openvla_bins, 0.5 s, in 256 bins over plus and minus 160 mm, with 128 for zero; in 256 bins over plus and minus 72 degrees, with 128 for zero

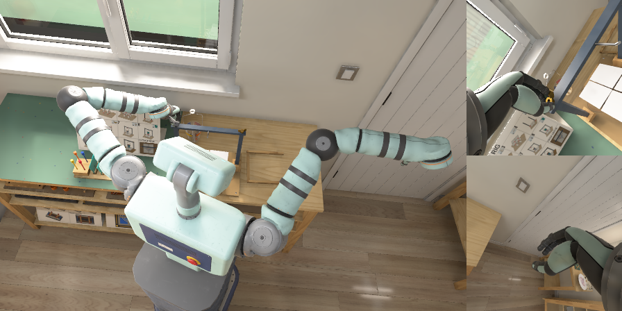R 557 11 1074, -7 53 85, 51 -71 49, 22, tips 12 22 104, 20 56 105, 5 57 105. L -250 -140 1420, -9 59 81, -35 74 -58, 6, tips 14 -29 104, 20 -49 105, 5 -47 105. Base. Camera 1486, 7 -53 -84

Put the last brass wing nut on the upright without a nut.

128 128 128 128 128 128 70 128 128 128 128 128 128 128 128 128 128 128 128 125 152 161 42 128 139 131 129 121 130 128 124 129 128 128 128
